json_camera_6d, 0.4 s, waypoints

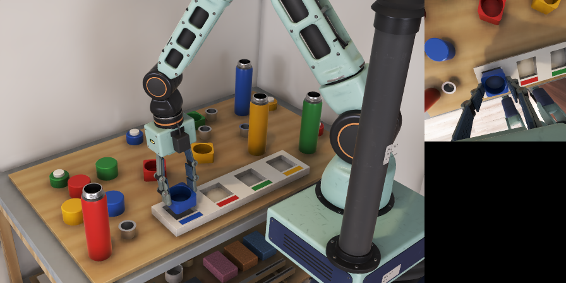R -77 111 1305, 9 85 52, 79 -38 48, 58. Base. Camera 864, 1 -86 -52
{"arm": {"position": [-0.077, 0.111, 1.305], "rotation": [-0.602, -0.371, 0.707, 0.794, -0.375, 0.478], "gripper": 0.058}, "base": [0.000, 0.000, 0.000]}

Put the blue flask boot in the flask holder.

{"arm": {"position": [-0.078, 0.127, 1.313], "rotation": [-0.603, -0.366, 0.709, 0.794, -0.362, 0.488], "gripper": 0.049}, "base": [0.000, 0.000, 0.000]}
